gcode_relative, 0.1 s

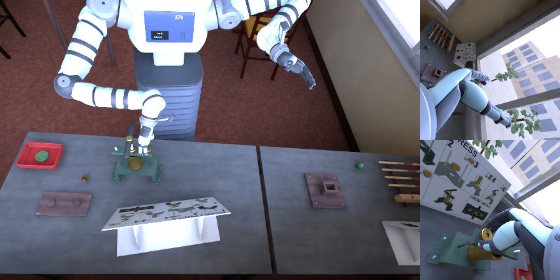R 441 -121 236, 0 -1 -100, 88 -48 0, 23, tips 14 20 105, 20 56 105, 5 56 105. L 456 363 617, 94 -28 17, -33 -88 35, 81, tips 13 10 103, 18 -89 104, 3 -89 105. Base. Camera 954 -74 1094, -52 21 -83, 18 98 13

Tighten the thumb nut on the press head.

T1 G91 G1 X0.0 Y0.0 Z0.0 A0.0 B0.0 C0.0 S27.3
T1 M100 (thumb) 0.3 -1.7 0.0
T1 M100 (index) 0.0 1.6 -0.1
T1 M100 (middle) 0.0 1.4 0.0
